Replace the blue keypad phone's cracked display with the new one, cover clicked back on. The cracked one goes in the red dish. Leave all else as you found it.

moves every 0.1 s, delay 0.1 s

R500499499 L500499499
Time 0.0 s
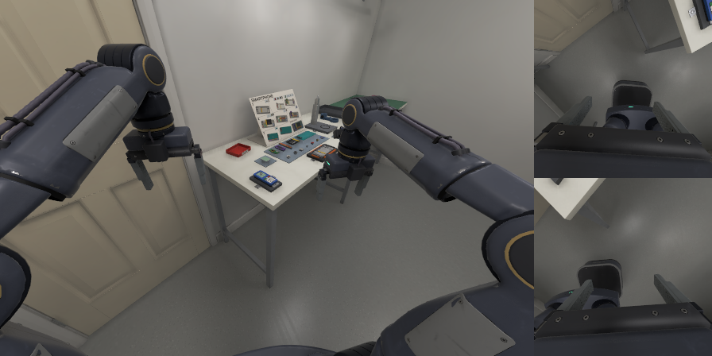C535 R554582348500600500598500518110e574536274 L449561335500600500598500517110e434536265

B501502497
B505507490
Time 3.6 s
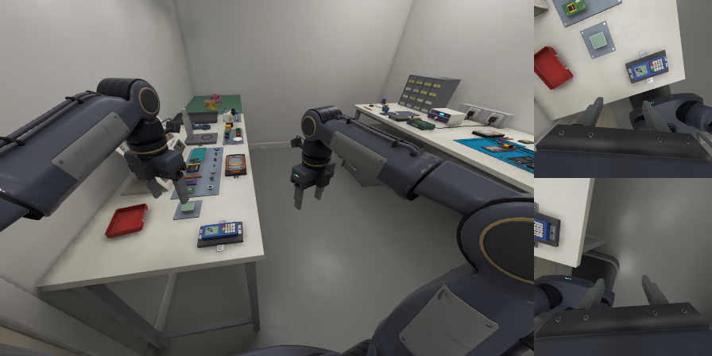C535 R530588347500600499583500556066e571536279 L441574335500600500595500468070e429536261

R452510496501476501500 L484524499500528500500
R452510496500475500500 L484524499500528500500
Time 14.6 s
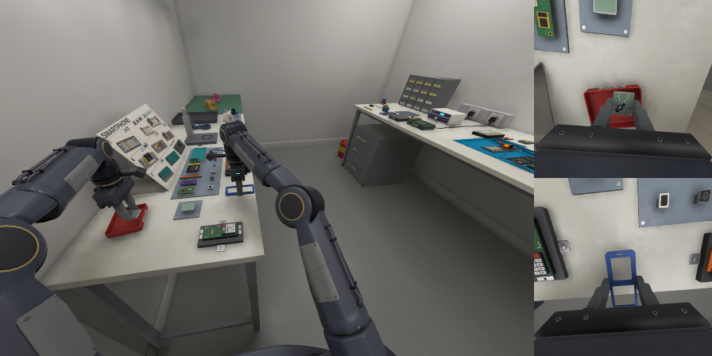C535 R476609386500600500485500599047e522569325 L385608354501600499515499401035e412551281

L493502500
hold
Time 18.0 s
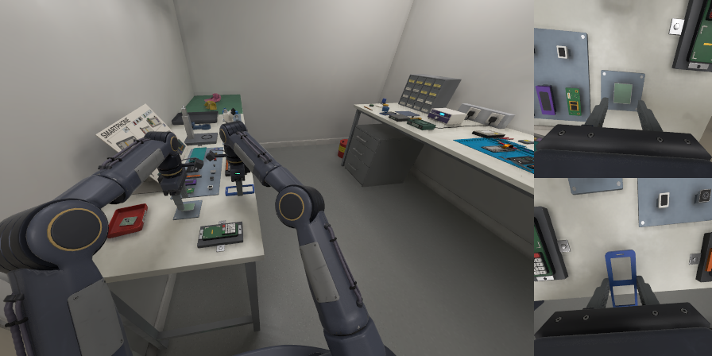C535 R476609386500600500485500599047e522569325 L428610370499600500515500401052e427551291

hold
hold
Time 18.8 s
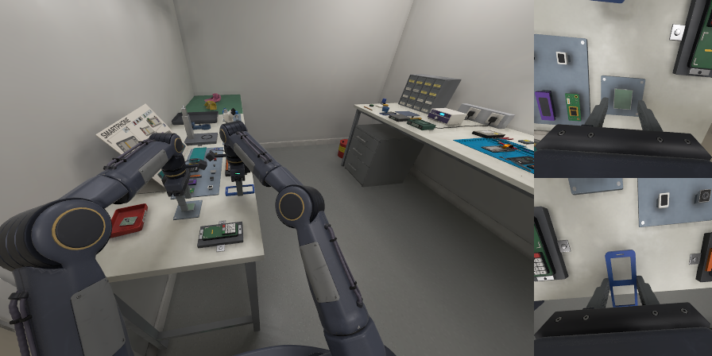C535 R476609386500600500485500599047e522569325 L429612370500600500515500401052e427551291

L501509499
L501508499
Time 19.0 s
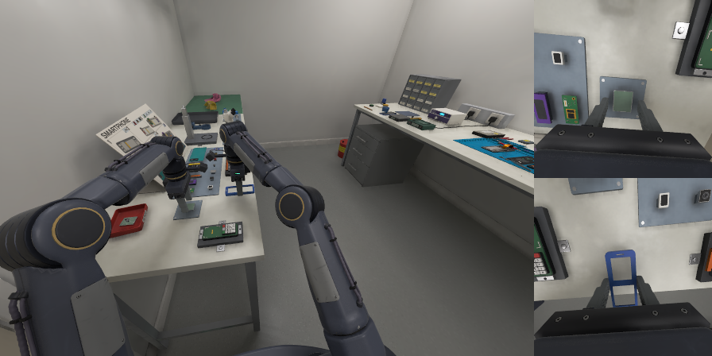C535 R476609386500600500485500599047e522569325 L429615370500600500515500401052e426551292

hold
L500500499
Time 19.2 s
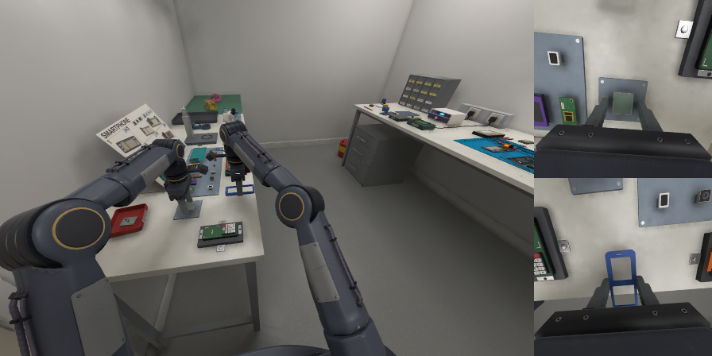C535 R476609386500600500485500599047e522569325 L429616370500600500515500401052e426551292

hold
L501499499500500500478
hold
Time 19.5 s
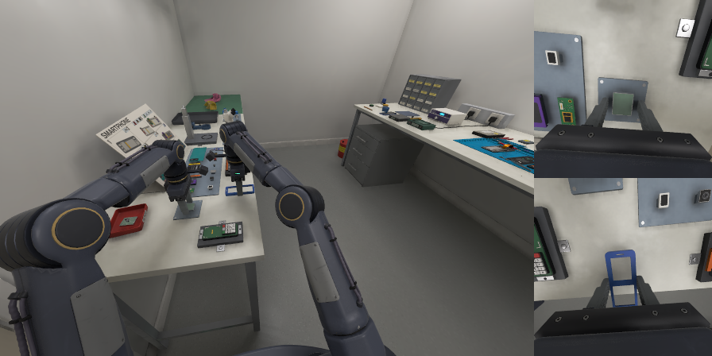C535 R476609386500600500485500599047e522569325 L429616370500600500515500401052e426551292

hold
hold
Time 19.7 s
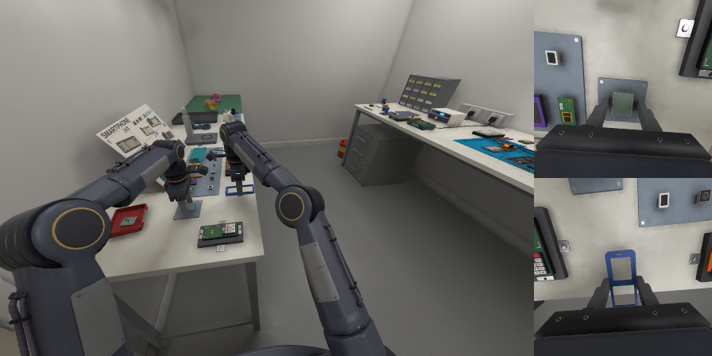C535 R476609386500600500485500599047e522569325 L429616370500600500515500401038e426551292

hold
hold
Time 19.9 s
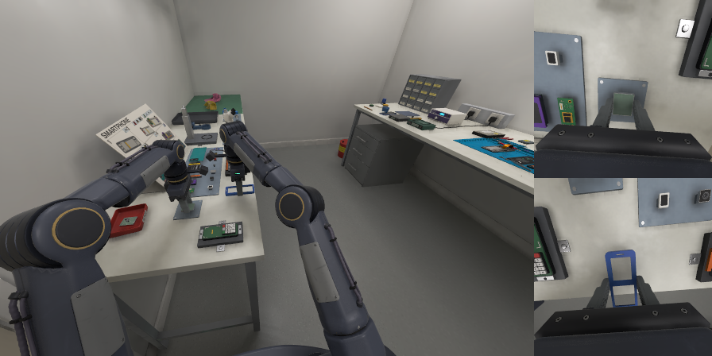C535 R476609386500600500485500599047e522569325 L429616370500600500515500401035e426551292

L500500499500500500493
L500500499500500500504
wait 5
L500495499
L501488499
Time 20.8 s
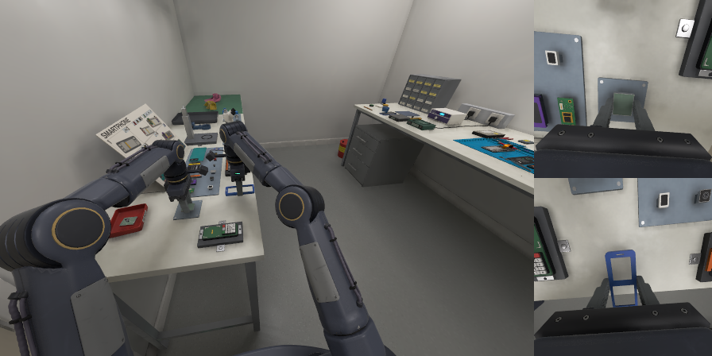C535 R476609386500600500485500599047e522569325 L429616370500600500515500401035e426551292

L504480497
L509476492
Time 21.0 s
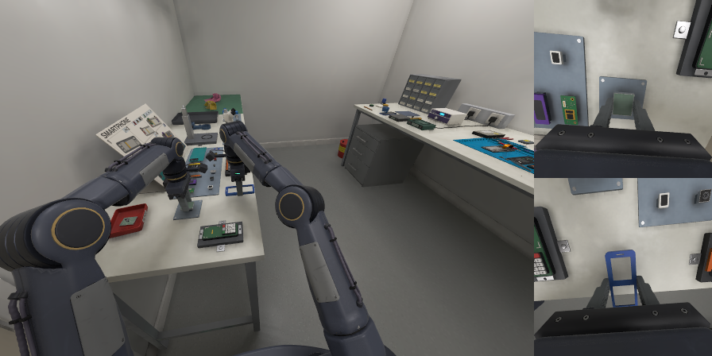C535 R476609386500600500485500599047e522569325 L429612370500600500515500401035e427550291

L519483481e508487485
L530493471
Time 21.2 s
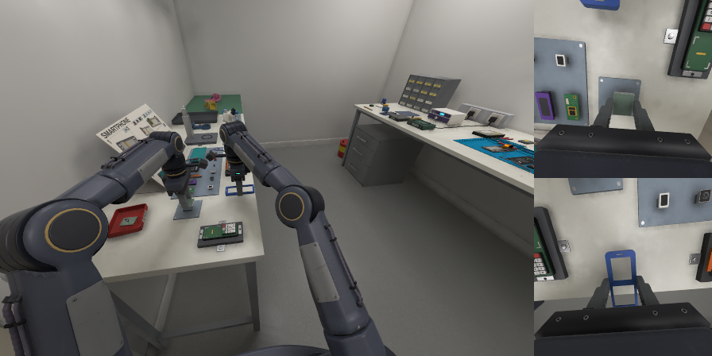C535 R476609386500600500485500599047e522569325 L433608366500600500515500401035e428548288

L536498466
L535499466
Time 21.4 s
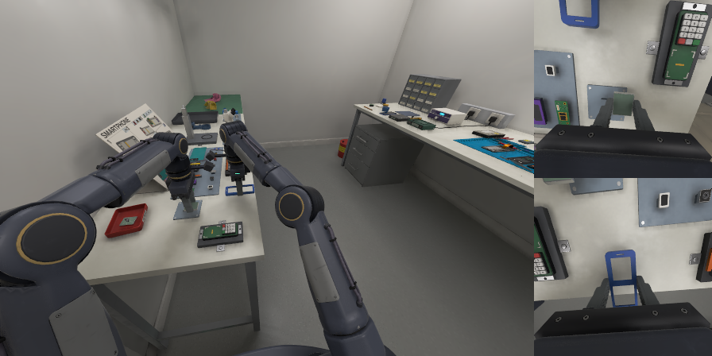C535 R476608386500600500485500599047e522569325 L440608359499600500515501401035e429543281

L535499465
L535499466
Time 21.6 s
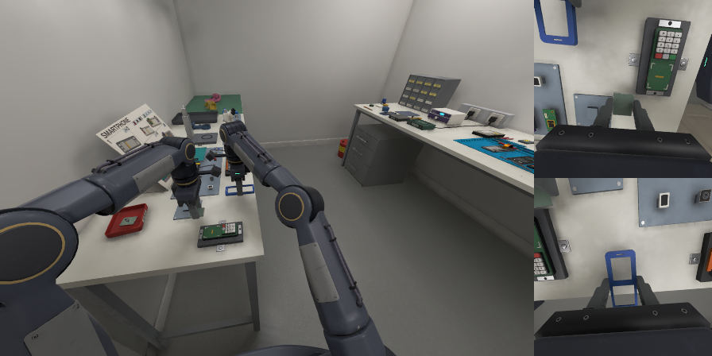C535 R476609386500600500485500599047e522569325 L448608352499600500515500401035e430540276

L532500470
L526502475
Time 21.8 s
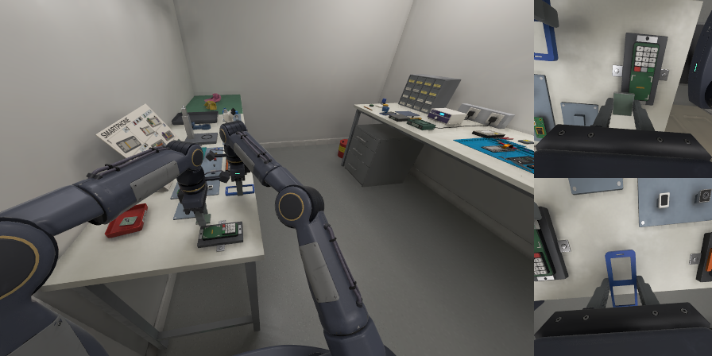C535 R476609386500600500485500599047e522569325 L455608345499600500515501401035e430538271

L516507484
L507510493
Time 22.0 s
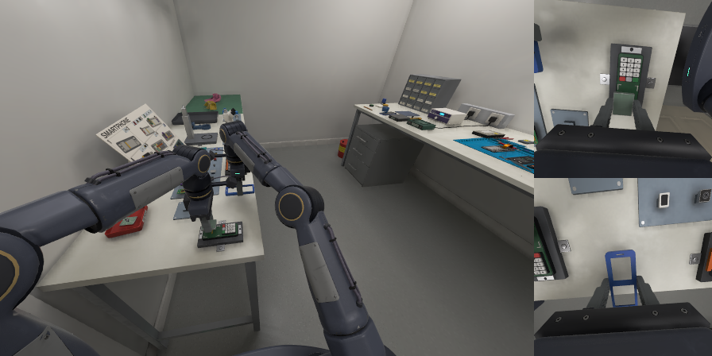C535 R476609386500600500485500599047e522569325 L458609342499600500515500401035e431538270

L502507497
hold
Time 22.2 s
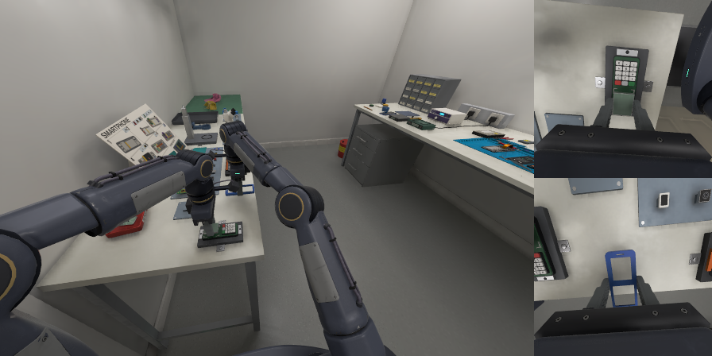C535 R476609386500600500485500599047e522569325 L459611341500600500515500401035e431538270

hold
hold
L500502500
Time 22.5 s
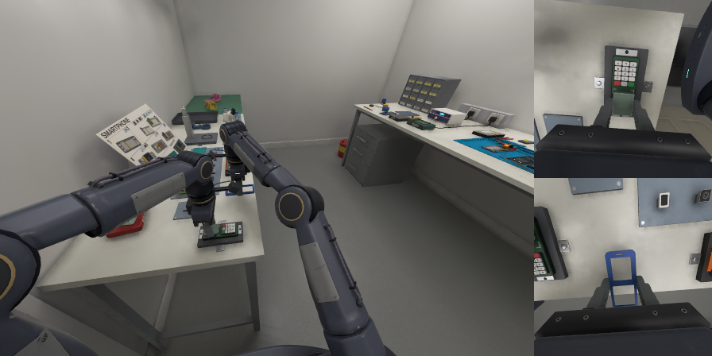C535 R476609386500600500485500599047e522569325 L459611341500600500515500401035e431538269

L500506500
L500507499
